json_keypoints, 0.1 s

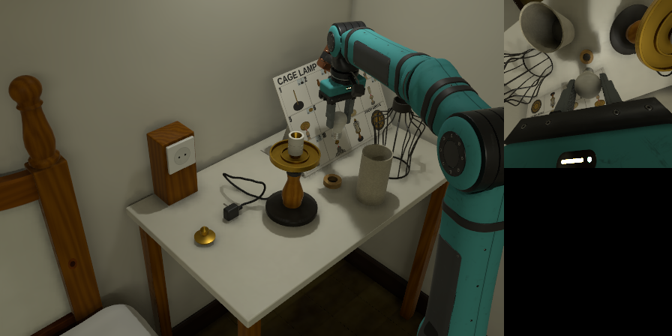R 618 -304 214, 0 0 -100, 24 97 0, 43. Camera -117 668 938, 60 -54 -59, -67 -74 1
{"arm": {"points": [617.8, -303.7, 333.5, 610.2, -334.6, 213.6, 625.5, -273.3, 213.5]}}

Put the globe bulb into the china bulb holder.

{"arm": {"points": [617.9, -284.7, 377.9, 620.3, -311.6, 257.9, 615.5, -258.2, 257.9]}}
